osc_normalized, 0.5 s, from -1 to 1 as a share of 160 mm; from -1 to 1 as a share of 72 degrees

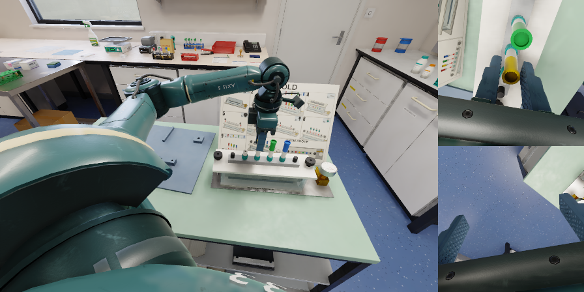R 397 -127 442, 0 0 -100, 0 100 0, 110. L 467 292 163, 0 0 -100, -74 -67 0, 24. Base. Head 47 40. Camera 87 62 512, 52 56 -64, 74 -68 0

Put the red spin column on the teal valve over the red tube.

[0.000, 0.000, 0.000, 0.000, 0.000, 0.000, -1.00, 0.000, 0.000, 0.071, 0.000, 0.000, 0.000, 0.38, 0.000, 0.000, 0.000, 0.000, 0.000]
